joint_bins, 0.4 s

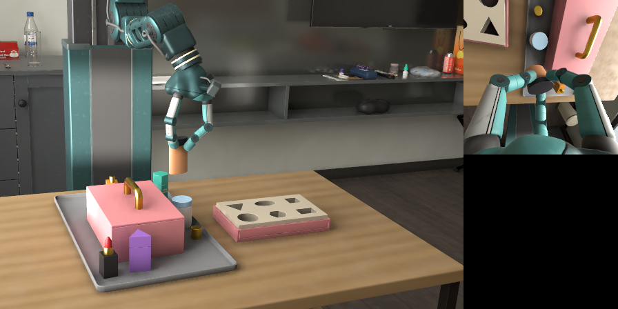R joints -3 3 100 25 -81 108, 450 31 160, 14 -21 -97, -34 -93 15, 24, tips 0 -17 152, 17 10 151, -21 12 152. Torso joints 835. Base. Camera 1624 -352 514, -88 38 -29, 38 92 5

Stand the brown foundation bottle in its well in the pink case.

76 163 82 90 163 213 16 128 128 128 128 128 128 128 128 128 128 128 128 128
